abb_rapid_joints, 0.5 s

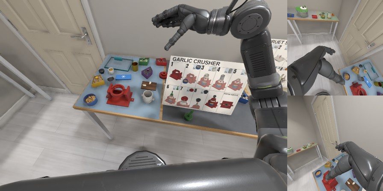R joints 56 46 -22 118 85 -60 52, 436 -98 436, -1 83 -55, 92 23 33, 96, tips 15 -12 123, 21 106 124, 4 106 125, -13 107 122, -28 104 102. L joints 68 122 -31 123 100 -74 104, 293 469 465, 62 -41 -67, -33 -91 25, 96, tips 15 12 123, 23 -106 124, 6 -106 125, -10 -40 66, -21 -39 59. Torso joints 374. Base. Head -5 53. Camera 63 -6 598, 59 -5 -80, -9 -100 0
T_ROB_R: MoveAbsJ [55.8,46.1,-22.2,117.9,85.5,-60.2,51.7], vmax, fine, tool0;
T_ROB_R: g_MoveTo 96.0;
T_ROB_R: Set_thumb [14.9,-12.0,123.1];
T_ROB_R: Set_index [21.1,105.6,124.2];
T_ROB_R: Set_middle [3.9,106.3,125.3];
T_ROB_R: Set_ring [-12.5,106.7,121.6];
T_ROB_R: Set_little [-28.1,104.4,102.2];
T_ROB_L: MoveAbsJ [67.8,122.4,-30.9,123.0,100.4,-74.2,103.8], vmax, fine, tool0;
T_ROB_L: g_MoveTo 96.0;
T_ROB_L: Set_thumb [15.1,12.3,123.0];
T_ROB_L: Set_index [23.3,-105.5,124.3];
T_ROB_L: Set_middle [6.2,-106.2,125.3];
T_ROB_L: Set_ring [-9.7,-39.9,66.1];
T_ROB_L: Set_little [-21.3,-39.1,59.3];
Set_torso [374.4];
Set_base [0.0,0.0,0.0];
Set_head [-5.0,53.5];

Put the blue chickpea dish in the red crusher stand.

T_ROB_R: MoveAbsJ [55.7,46.2,-22.2,117.9,85.5,-60.1,51.6], vmax, fine, tool0;
T_ROB_L: MoveAbsJ [49.7,101.6,-23.9,121.6,74.2,-70.4,107.2], vmax, fine, tool0;
T_ROB_L: Set_thumb [15.0,11.9,123.1];
T_ROB_L: Set_index [22.6,-105.7,124.2];
T_ROB_L: Set_ring [-9.8,-39.9,66.2];
T_ROB_L: Set_little [-20.8,-39.4,59.8];
